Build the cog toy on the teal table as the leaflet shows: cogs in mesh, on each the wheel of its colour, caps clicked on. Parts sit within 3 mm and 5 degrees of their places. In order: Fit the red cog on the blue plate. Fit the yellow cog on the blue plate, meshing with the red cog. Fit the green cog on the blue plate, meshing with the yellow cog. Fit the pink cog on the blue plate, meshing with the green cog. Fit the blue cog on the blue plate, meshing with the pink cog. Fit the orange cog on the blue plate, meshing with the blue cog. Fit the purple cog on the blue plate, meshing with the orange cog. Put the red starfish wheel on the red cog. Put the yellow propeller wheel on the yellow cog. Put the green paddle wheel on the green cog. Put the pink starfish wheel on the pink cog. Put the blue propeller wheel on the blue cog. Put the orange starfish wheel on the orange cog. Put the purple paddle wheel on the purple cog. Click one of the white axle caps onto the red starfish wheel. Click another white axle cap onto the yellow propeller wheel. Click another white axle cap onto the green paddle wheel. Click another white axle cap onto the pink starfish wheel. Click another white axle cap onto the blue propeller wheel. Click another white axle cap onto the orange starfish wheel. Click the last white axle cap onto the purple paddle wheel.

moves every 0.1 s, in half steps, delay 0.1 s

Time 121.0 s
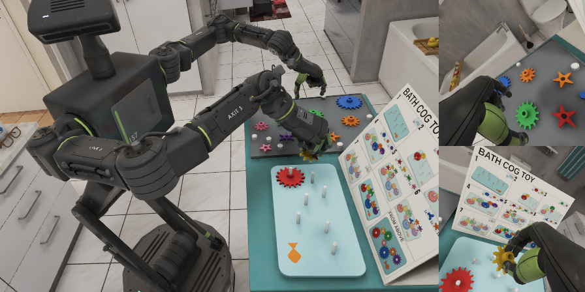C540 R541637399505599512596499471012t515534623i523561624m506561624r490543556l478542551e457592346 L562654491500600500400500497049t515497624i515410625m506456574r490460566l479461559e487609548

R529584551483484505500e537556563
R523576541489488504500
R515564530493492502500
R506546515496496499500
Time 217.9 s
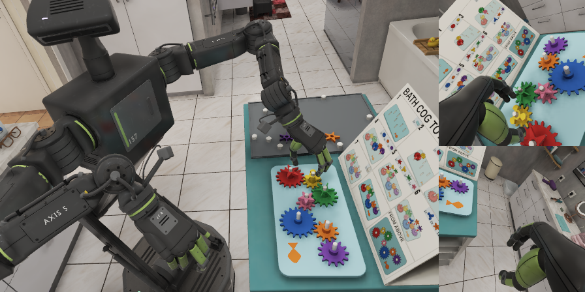C540 R467639332500600501582501442045t515517624i524576625m507577625r490540566l478539559e382604307 L544661410500600499418500558055t515488624i524418626m507418625r490459565l478460558e519601499

L525524604502502501500
L526522602l501501501
L525522604
L525522604e456508575
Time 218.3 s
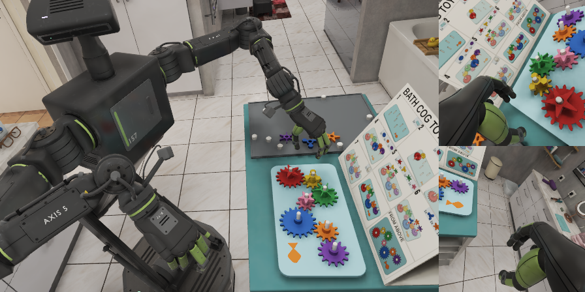C540 R467639332500600501582501442045t515517624i524576625m507577625r490540566l478539559e381604307 L549666433500600500419500558055t515488624i524418626m507418625r490460566l479461560e513604519

L522522599e454506571
L520520585e461506553
L516520566
L511516544
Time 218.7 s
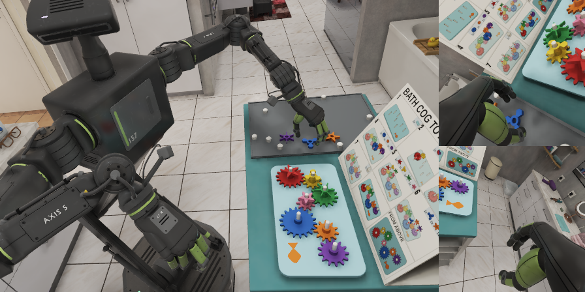C540 R467639333500600501582501442045t515517624i524576625m507577625r490540566l478539559e381603307 L554671453500600500419500558055t515488624i524418626m507418625r490460566l479461560e503606534

L506514525
L501506511
L499500502500502500500
hold
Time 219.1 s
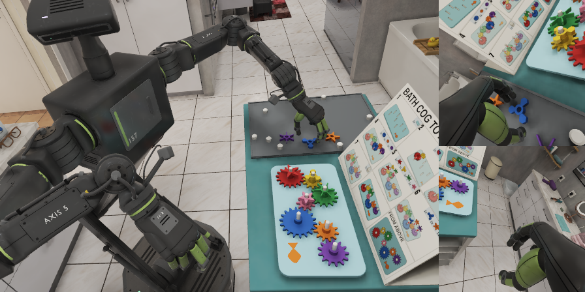C540 R467639332500600501582501442045t515517624i524576625m507577625r490540566l478539559e382604307 L555674458500600500419500558055t515488624i524418626m507418625r490460566l479461560e500607537

hold
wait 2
L498512499
L498526499
L497524500
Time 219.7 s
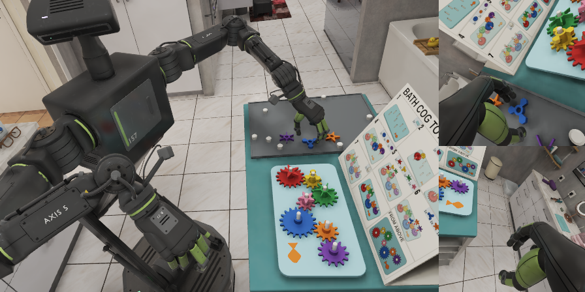C540 R467639333500600501582501442045t515517624i524576625m507577625r490540566l478539559e381604307 L555675457500600500419500559055t515488624i524418626m507418625r490460566l479461560e500608537

L498510499
L497502500
hold
hold
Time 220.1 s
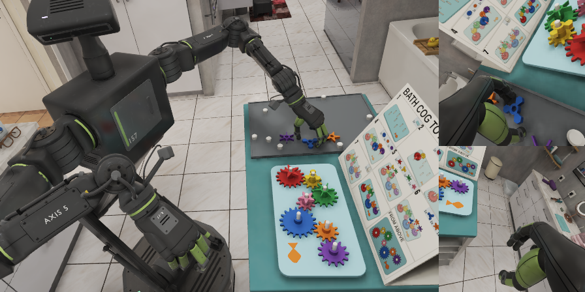C540 R467639332500600501582501442045t515517624i524576625m507577625r490540566l478539559e381604307 L555679457499600500419500559055t515488624i524418626m507418625r490460566l479461560e501609536

hold
Lt500495501i500505500m500505500
L500500500
Lt500495500i500505500m500505500
L497498500t500496500i500505500m500505500
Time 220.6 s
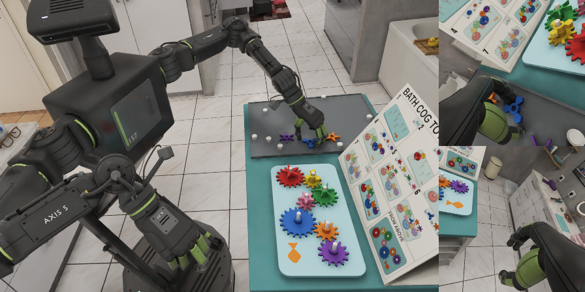C540 R467639332500600501582501442045t515517624i524576625m507577625r490540566l478539559e381604307 L555679457500600500419500559047t515484625i524423626m507422625r490460566l479461560e501609536

Lt500496500m500505500
Lt500497499m500502499
L499488502t501489498i500505499m500504499r500499498l500500498
L498476499t501482496i499508498m499507498r500500497
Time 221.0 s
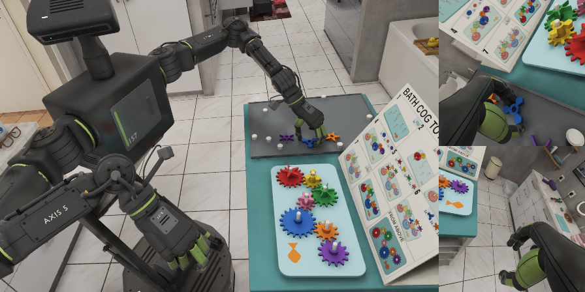C540 R467639332500600501582501442045t515517624i524576625m507577625r490540566l478539559e381604307 L555679457499600500419500559041t515482624i524426626m507426625r490460566l479461560e501609536

L496456489t501481496i499509498m499508498r500500497l501500497
L493442474t501481496i499510498m499511497r500500497
L487440446500504500500m499512497r500500497l501499497
L479448420500506500500t500484497i500507499r500500497
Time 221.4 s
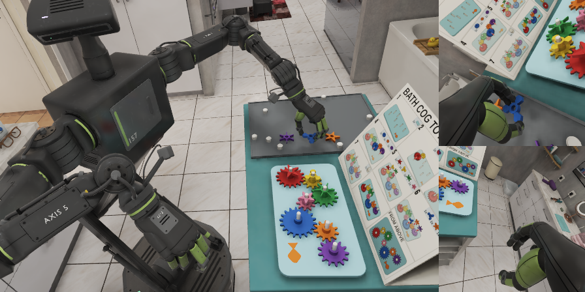C540 R467639333500600501582501442045t515517624i524576625m507577625r490540566l478539559e381604307 L554669453500600500419500559035t516478624i522429625m507426625r490460562l479461556e501607536

L474466403500506500500t500486497i501505499m499508498r500500497l500500498e544478438
L474480398500506500500t499489498i501503500m500506499r500499497l500500498
L473488395500506500500t499493499i501501500m500504499l500500498
L471492395500506500500t499495499i501501500m499503499r500499498l500499498
